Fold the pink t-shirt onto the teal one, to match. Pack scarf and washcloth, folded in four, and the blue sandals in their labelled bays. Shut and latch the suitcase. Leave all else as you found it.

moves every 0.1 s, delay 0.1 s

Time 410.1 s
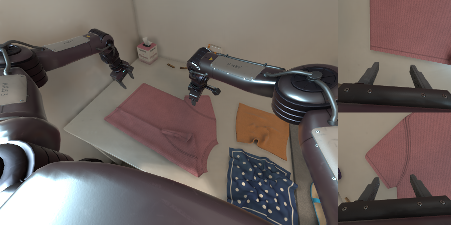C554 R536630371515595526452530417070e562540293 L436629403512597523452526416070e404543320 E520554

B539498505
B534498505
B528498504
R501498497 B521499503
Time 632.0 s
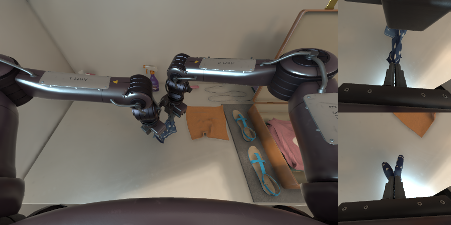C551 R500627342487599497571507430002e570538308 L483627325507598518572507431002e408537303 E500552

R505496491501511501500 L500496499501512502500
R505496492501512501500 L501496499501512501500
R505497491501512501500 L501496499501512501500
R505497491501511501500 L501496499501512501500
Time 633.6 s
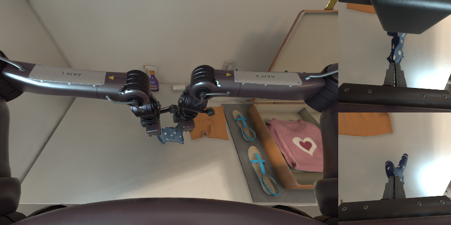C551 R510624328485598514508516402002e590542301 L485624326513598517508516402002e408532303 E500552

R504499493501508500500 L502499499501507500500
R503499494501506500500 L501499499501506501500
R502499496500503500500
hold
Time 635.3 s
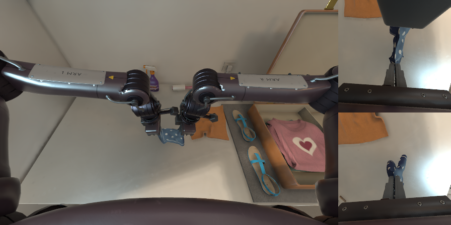C551 R511623326486598516499516401002e591542300 L486623326513598517500517402002e408532302 E500552

R500480498e500479500 L500480499e500480500
R500475498e500477500 L500474499e500477500
R500476498e500479500 L500476498e500479500
R500479499e500481500 L500479499e500481500
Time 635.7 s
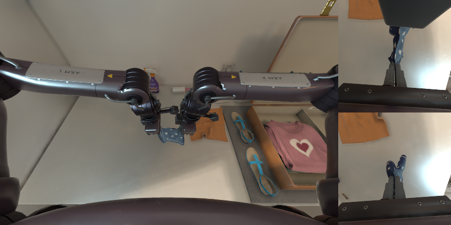C551 R511621326486598517499517401002e591540300 L486621326513598517500517402002e408531302 E500552

R499482499e500484500 L500482499e500483500
R499484499e500485500 L500484499e500485501
R500482499e500483500 L499483499e500484501
R500482499e500482500 L499482499e500482501
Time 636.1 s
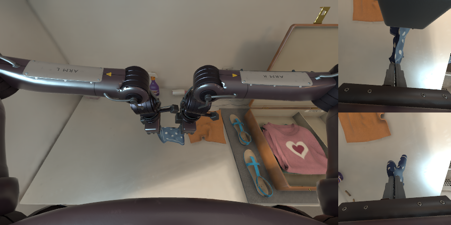C551 R511621326486598516499516401002e591539300 L486621326513598517499517402002e407529302 E500552

R500484499e500483500 L500484498e501483502
R500491499e500489501 L500491498e502490502
R500497499 Le501496501
hold
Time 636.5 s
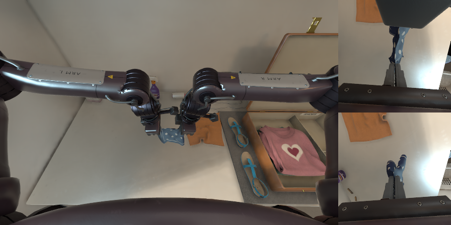C551 R511623326486598516499517401002e591542300 L486624326513598517500517401002e408532303 E500552

hold
L500498499
hold
hold
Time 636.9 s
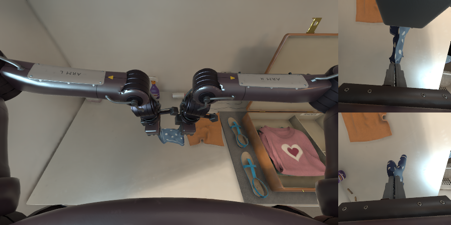C551 R511623326486598516499516401002e591541300 L486623326513598517500517402002e408532302 E500552

B499496500
B497489500
B494480500
B491472500
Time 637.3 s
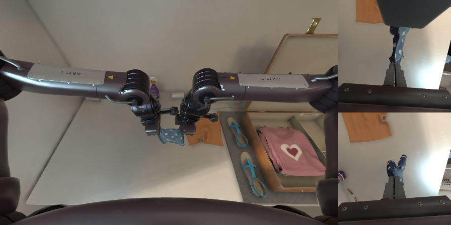C551 R511623326487598516499516401002e594541299 L486623326514598517500517401002e411531301 E500552

B489464499
B487458499
B485452499
B484447500
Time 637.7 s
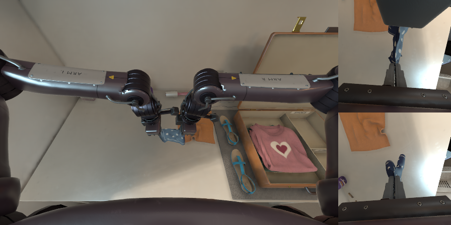C551 R511623326486598516499517401002e591541300 L486623326513598517499517402002e408531302 E500552

B483443500
B482440499
B482439499
B482439499
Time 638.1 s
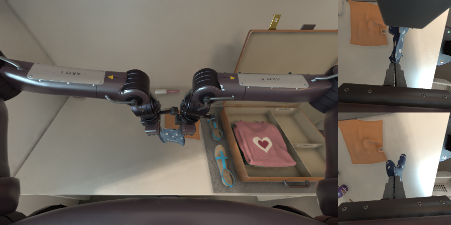C551 R511623326486598516499516401002e591541300 L486623326513598517500517402002e408531302 E500552

B482440499
B482442499
B483445499
B485450499
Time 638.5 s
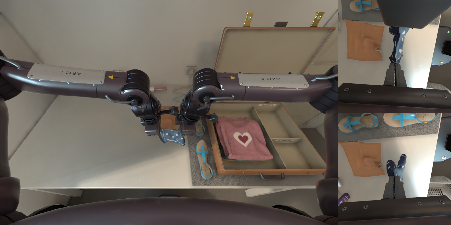C551 R511623326486598516499516401002e593541299 L486623326513598517500517402002e410531301 E500552

B486455499
B488461500
B491469500
B493477500
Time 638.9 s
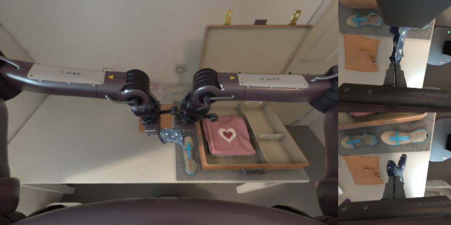C551 R510623326486598516499517401002e591541300 L485623326513598517500517402002e408532302 E500552

B495485500
B498493500
B500496500
B500493500
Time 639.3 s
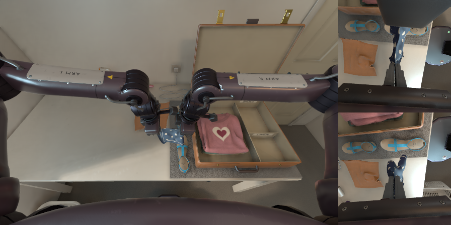C551 R510623326486598516499517401002e590541301 L485623326513598517500517402002e407532303 E500552

B500487500
B500481500
B500475500
B500469500
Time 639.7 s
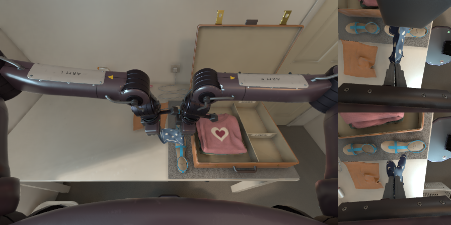C551 R512623326487598516499516401002e594541300 L486623326514598517500517402002e411531302 E500552

B500464500
B500460500
B500456500
B500452500
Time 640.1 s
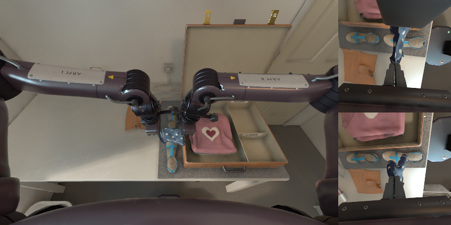C551 R511623326486598516499516401002e594541300 L486623326513598517500517402002e411532302 E500552

B500447500
B500444500
B500442500
B500439500
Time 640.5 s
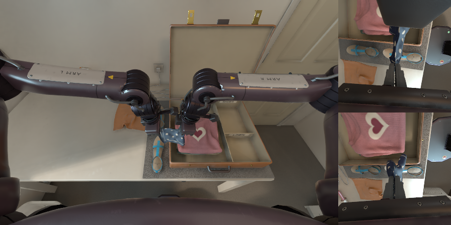C551 R511623326486598516499516401002e594541300 L486623326513598517500517402002e411532302 E500552

B500437500
B500437500
B500436500
B500436500
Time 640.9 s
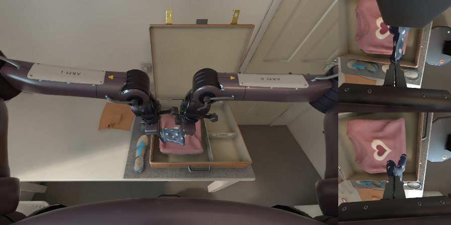C551 R511623326486598516499516401002e594541300 L486623326513598517500517402002e411531302 E500552

B500436500
B500437500
B500439500
B500441500
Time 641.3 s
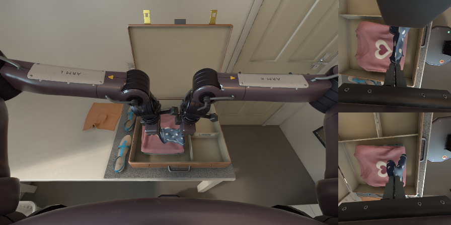C551 R511623326486598516499516401002e594541300 L486623326513598517500517402002e411531302 E500552

B500443500
B500447501
B500450500
B500454500
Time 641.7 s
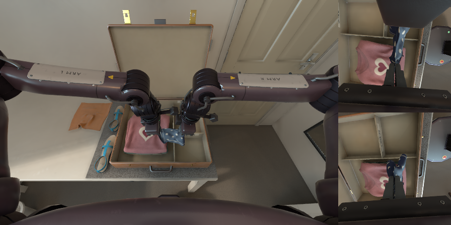C551 R511623326486598516499516401002e593541300 L485623326513598517500517402002e410531302 E500552

B500459500
B500464500
B500468500
B500474500
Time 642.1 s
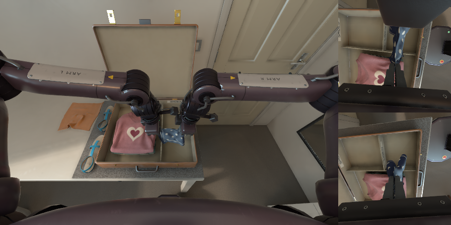C551 R510623326486598516499516401002e591541300 L485623326513598517500517402002e408531302 E500552

B500480500
B500485500
B500491500
hold
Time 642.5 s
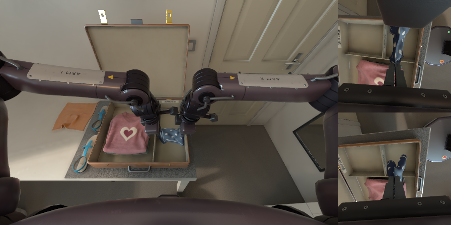C551 R510623326486598516499516401002e590541300 L485623326513598517500517402002e407532302 E500552

hold
hold
hold
hold
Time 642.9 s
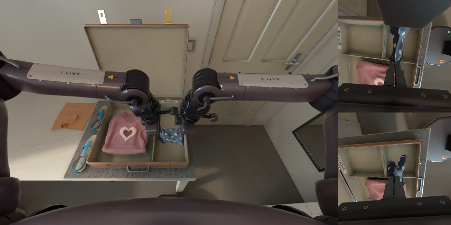C551 R511623326486598516499516401002e591541300 L486623326514598517500517402002e408532302 E500552

hold
hold
hold
hold
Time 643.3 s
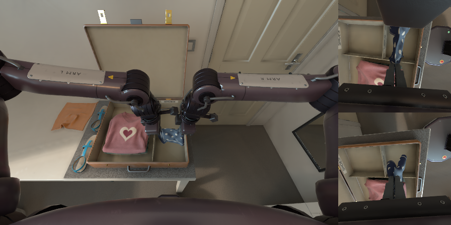C551 R511623326486598516499516401002e590541300 L486623326513598517500517402002e408531302 E500552

hold
hold
hold
hold
R499502496 L499502496
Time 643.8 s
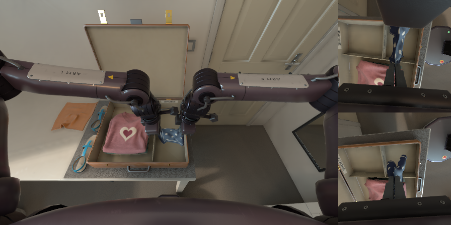C551 R511623326486598516499516401002e591541300 L486623326513598517500517402002e408532302 E500552

R497505492 L498505492
R496507489499500500500 L497507489499500500500
R495508488 L496509488
R495510489 L496510488499500500500
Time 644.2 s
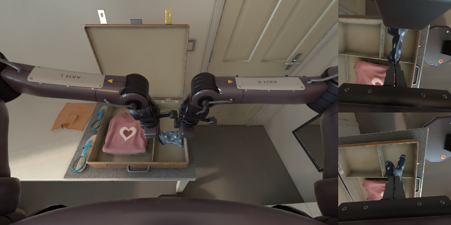C551 R509626322486598515499516401002e590543301 L485626322513598516500516401002e407533302 E500552

R496511489499500500500 L497511489
R497511490 L498511491499500499500
R497511491 L499511491
R498511492499500500500 L499511492499501500500
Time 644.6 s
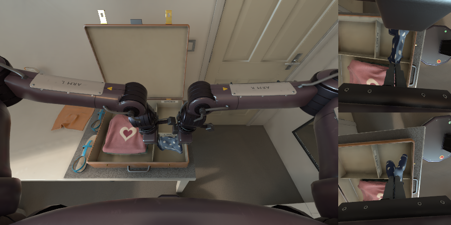C551 R508631318486598514499515401002e588546302 L484631319514598515500515401002e405537302 E500552

R499512494 L499512493499501500500
R500513495499500500500 L499513495499500500500
R500513496 L500513496499500500500
R500513496499500500500 L501513496499500500500
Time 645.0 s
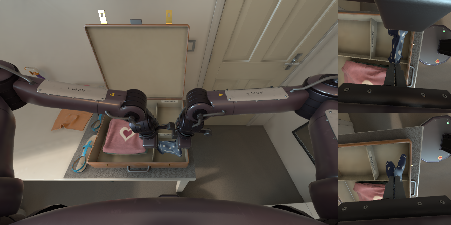C551 R507637317486598513500513401002e587550302 L483637317514598513499513401002e406540303 E500552

R500514496 L500514496499500500500e505506503
R501514496499500500500 L500514496499500500500
R500514496 L500514496499500500500
R500514495499500500500 L500514495499500500500
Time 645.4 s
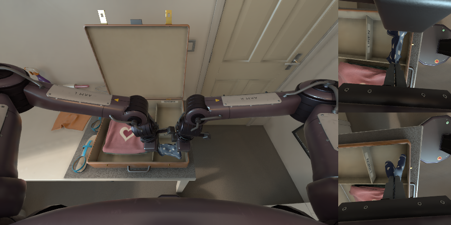C551 R507644315486598511500511401002e587553302 L483644315514598511500511401002e407543304 E500552

R500513494499500500500 L500513494499500500500
R500513493499500500500 L500513492499500500500
R500512491499500500500e500506500 L500512491499500500500
R501512490498500500500e499505500 L500512490498500500500
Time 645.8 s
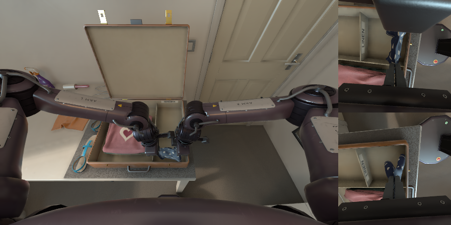C551 R507650313487599509500510400002e586557302 L483650312514599509500510400002e408547304 E500552

R500512490e500506500 L500512490
R500512492499500500500e499506500 L500512492499500500500
R500512493499500500500 L500512494
R500513496498501500500 L500513496498500500500
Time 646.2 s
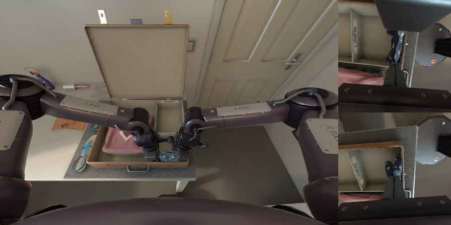C551 R507656309486599507500507400002e585559302 L483656310514599508500508400002e409551304 E500552

R500514498 L500515497
R500515499498500501500 L500515499498501500500
R500515499 L500514499
R501513500499500500500 L500512500498500500500
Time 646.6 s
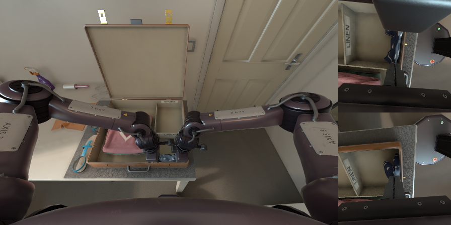C551 R508662309486599504500504400002e585563301 L483662309514599504499505400002e410555304 E500552

R500511501498500500500 L500511501e506504502
R500509504498500500500 L500510505498500499500
R500509509499500500500 L500509509
R500509511499500500500 L500509511499500500500
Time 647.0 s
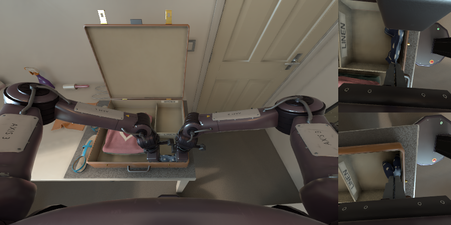C551 R508667312486599502500502400002e583565302 L483667312514599502499502400002e411557305 E500552

R500508512498500500500 L500508512499500500500
R500508511 L500508511498500500500
R500508511499501500500 L500508510
R500508510499500500500 L500508510499500500500
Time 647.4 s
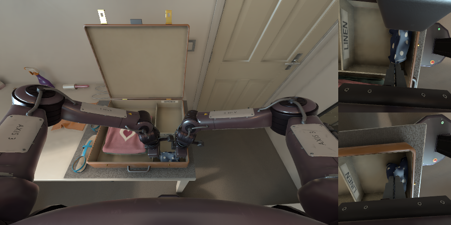C551 R508671317486599500500500400002e581567302 L483671317514599499500500400002e414559305 E500552

R500508510499500500500 L500508510499500500500
R500509510499500500500 L500508510499500500500
R500509510499500500500 L500508510499500500500
R500508510499500500500e490502503 L500508510499500500500
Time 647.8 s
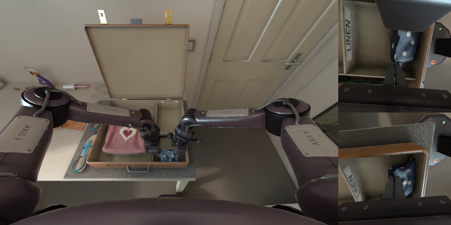C551 R508675322486599498500498400002e578569303 L483675322514599498500498400002e416561306 E500552

R500508510499500500500e490501503 L500508511499500500500
R500508510499500500500 L500509510498500500500
R500508510499501500500 L500509510
R500508510499501500500 L500508510499500500500
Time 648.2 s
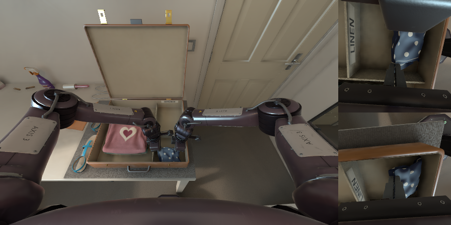C551 R508679327486599496500496400002e574570303 L483679327514599495500495400002e420564306 E500552

R500508510499500500500 L500508510
R500509509498500500500 L499509509499500500500
R500509509498500500500 L500509509498500500500
R500508510 L500508510
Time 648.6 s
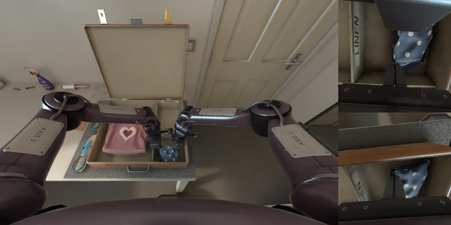C551 R508683331486599493500493400002e570572304 L483684332514599493500493400002e424566307 E500552

R500508510499500500500 L500508509499500500500
R501509509498500500500 L500509509498500500500
R500509509 L500508510
R500508510499500500500 L499508510499500500500
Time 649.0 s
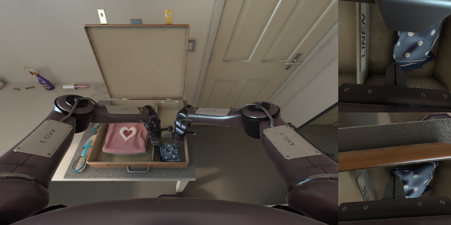C551 R507688337486599491500491400002e564575304 L483688337514599491500491400002e429570307 E500552

R500508509499500500500 L500508509498500500500
R501508508499500500500 L500508509
R501506507499500500500 L500507508
R500504506 L500505505499500500500
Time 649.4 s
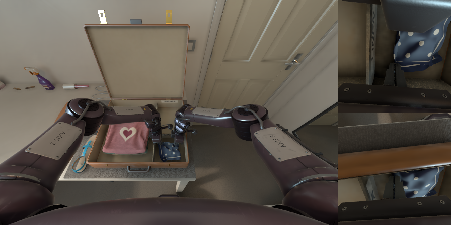C551 R508692341486598489500489401002e558577304 L483692341514598489500489401002e435573306 E500552

R500503504 L500502504
R500501502
hold
R501499498499500500500
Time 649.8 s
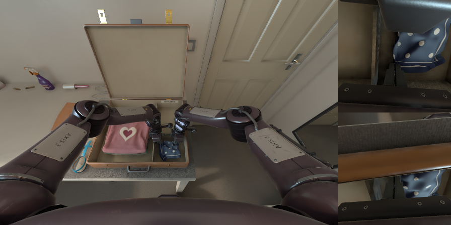C551 R507692342486598489500489401002e555578303 L484692342514598488500488401002e437574306 E500552

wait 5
R501499498
hold
R501499498
hold
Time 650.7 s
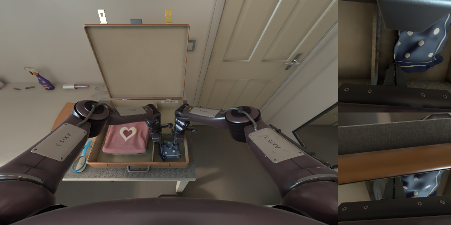C551 R508692342486598488500488401002e555578303 L484692342514598488500488401002e437574306 E500552

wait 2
R500499498500501500512 L500500499500501500512
R501499498 L501500498
R502499498500500499522 L502499498500500501522
L501499498
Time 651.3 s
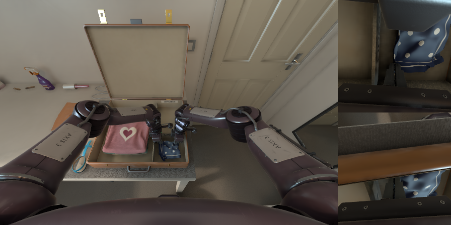C551 R508693342486598488500488401006e555578303 L484693342514598488499488401008e438574306 E500552

L500499498500500500500
hold
hold
hold
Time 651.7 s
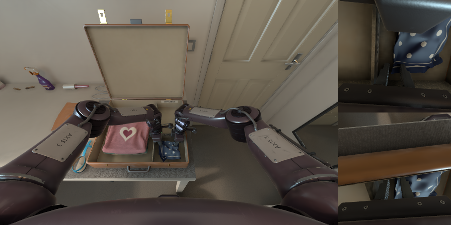C551 R508692342487598488500488401024e555578303 L484693342514598488500488401024e438574306 E500552

L500499499
R501497500504500500500 L500498501504500500500
R501495502508500500500 L500495502508500500500e491493503
R501493502508500500500 L499492502508500500500
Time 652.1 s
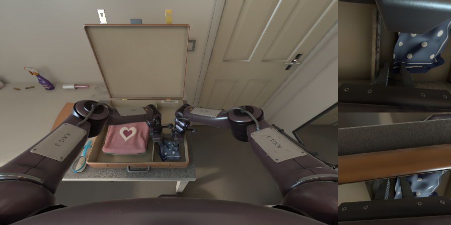C551 R508692342487599493500493400024e559577303 L484692343514599493499493400024e435572306 E500552

R500490502507500500500 L499490502507500500500
R500487501 L500488501504500500500
R500484500 L500484500
R500478499 L500479499
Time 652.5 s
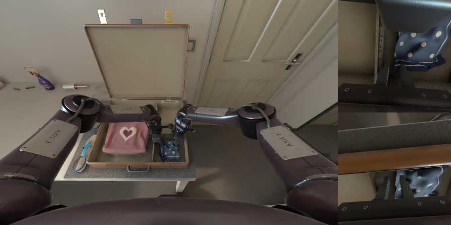C551 R508687344487599500500500400024e564574304 L484687344514599500499500400024e430568307 E500552

R500472497501500500503e511483504 L500472497500500500503
R500466495502500501500e515480504 L500466495502500500500
R501462493504500500506e518479502 L500462493504500500506
R500460491504500500500e519480500 L500460491504500500500
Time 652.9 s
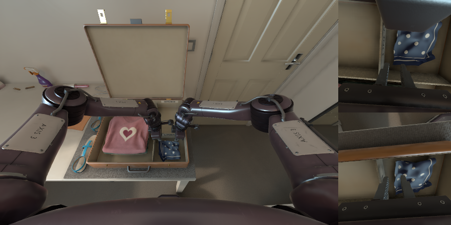C551 R508670341486599504500504400030e572565305 L484671342514599504499504400030e423559308 E500552

R499461490504500500504e515482500 L500460490504500500504
R500463491503500500500e512482500 L500463491503500500500
R500466491503500500500 L501466491503500500500
R500472492502500500500 L500472491
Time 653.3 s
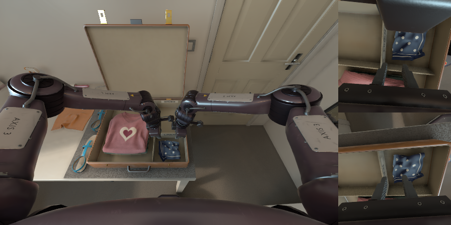C551 R508656339486599509499509400034e580557305 L484656339514599509499509400034e416549307 E500552

R500479493502500500500 L500479493502500500500
R500488496 L500489496
R500496498500500500503 L500496498500500500503
hold
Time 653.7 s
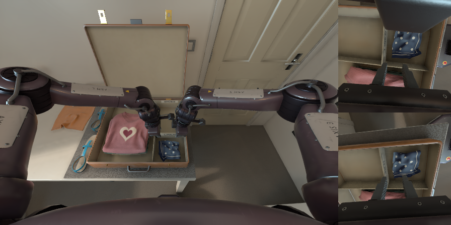C551 R508650337486598511499511401034e582554305 L484651337514598510500511401034e413546306 E500552

hold
hold
R500500498500500500503
hold
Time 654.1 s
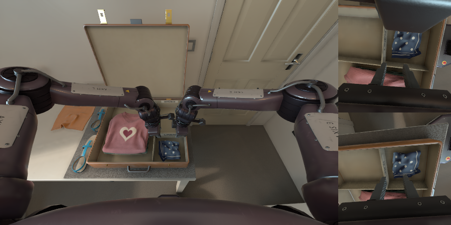C551 R508651337486599510499510401037e582554304 L484651337514599510499510401037e413546306 E500552

hold
R500499499
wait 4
B500505500
B500513500
